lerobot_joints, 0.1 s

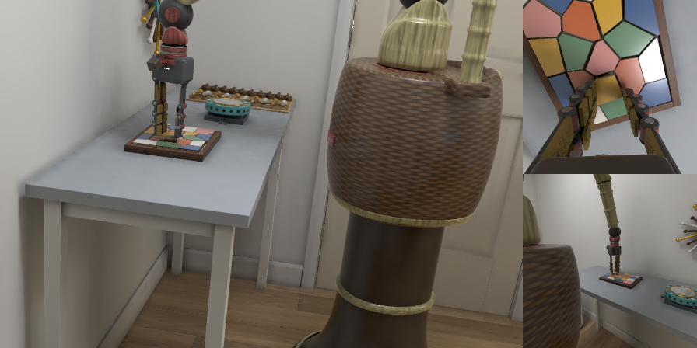R joints 10 33 35 86 1 26 110, 589 -98 57, -1 0 -100, -86 51 1, 37. Torso joints 309. Base. Camera 601 1467 457, -15 -94 -30, -99 13 10
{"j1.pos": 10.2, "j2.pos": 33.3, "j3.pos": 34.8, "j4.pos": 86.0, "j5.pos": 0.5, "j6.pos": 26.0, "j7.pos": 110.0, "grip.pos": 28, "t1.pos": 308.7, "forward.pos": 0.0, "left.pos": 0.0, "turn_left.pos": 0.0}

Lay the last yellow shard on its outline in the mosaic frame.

{"j1.pos": 10.3, "j2.pos": 33.2, "j3.pos": 35.2, "j4.pos": 86.1, "j5.pos": 0.8, "j6.pos": 24.9, "j7.pos": 109.1, "grip.pos": 26, "t1.pos": 308.7, "forward.pos": 0.0, "left.pos": 0.2, "turn_left.pos": 0.0}
